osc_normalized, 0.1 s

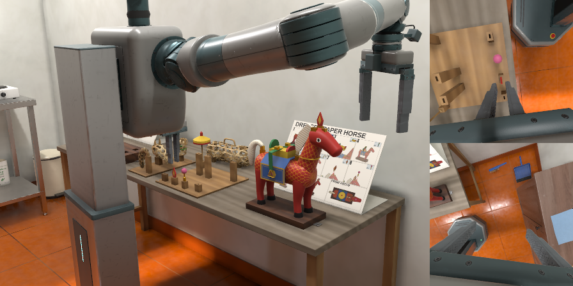R 383 -577 1173, 0 0 -100, -29 -96 0, 128. L 383 445 840, -1 0 -100, -99 -13 1, 22. Base. Camera -555 -1248 1427, 54 80 -26, 82 -57 -4

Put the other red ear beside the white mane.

[0.000, 0.000, 0.000, 0.000, 0.000, 0.000, -1.00, -0.003, -0.006, -0.031, 0.000, 0.000, 0.000, 0.66, 0.000, 0.000, 0.000]
